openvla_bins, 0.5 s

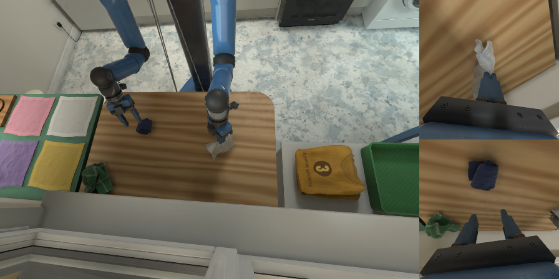R -350 -82 857, 22 67 71, 96 -29 -2, 51. L 48 0 784, 11 56 82, 57 64 -51, 3. Base. Camera 1028, -12 -32 -94

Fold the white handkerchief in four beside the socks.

128 128 128 128 128 128 138 144 142 118 131 145 156 11 128 128 128
